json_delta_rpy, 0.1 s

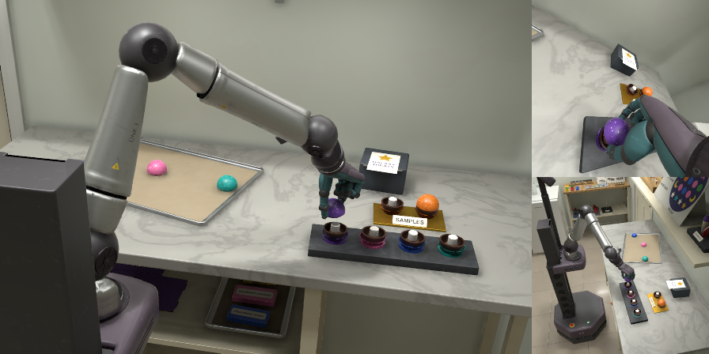R 436 -407 96, 0 0 -100, 87 -50 -1, 32, tips 15 13 124, 15 76 125, 7 45 63, -10 43 56, -22 41 51. Base. Camera -783 -416 763, 89 12 -45, 15 -99 4

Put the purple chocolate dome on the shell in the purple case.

{"arm": {"position": {"x": -0.9, "y": -0.6, "z": -1.1}, "grip": 0.18}}
